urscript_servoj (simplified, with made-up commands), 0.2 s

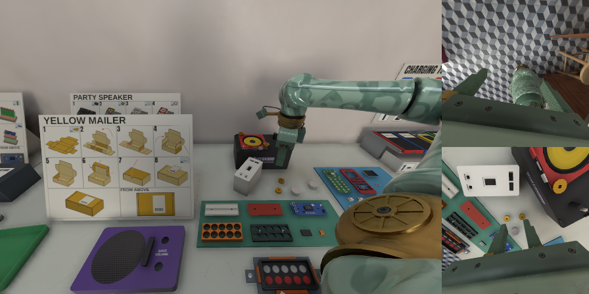R joints 56 109 -41 120 135 -103 25, 354 -486 939, 1 -1 -100, 41 -91 1, 34. L joints 64 137 -55 135 139 -87 64, 239 479 958, 1 0 -100, 57 -82 1, 110. Torso joints 210. Base. Head -44 34. Camera 188 -62 1261, 60 -58 -56, -69 -72 0
right: servoj([0.9829, 1.8995, -0.7105, 2.0985, 2.3591, -1.7961, 0.4344])
right: rq_move(177)
left: servoj([1.1223, 2.3903, -0.9654, 2.3634, 2.4311, -1.5226, 1.1158])
left: rq_move(0)
set_torso([0.210])
set_base([0.000, 0.000, 0.0000])
set_head([-0.7664, 0.5930])

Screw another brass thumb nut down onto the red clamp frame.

right: servoj([1.1090, 1.9360, -0.8858, 2.2120, 2.2940, -1.7231, 0.0036])
left: servoj([1.1207, 2.3881, -0.9657, 2.3639, 2.4284, -1.5213, 1.1178])
set_base([0.000, 0.000, -0.0004])
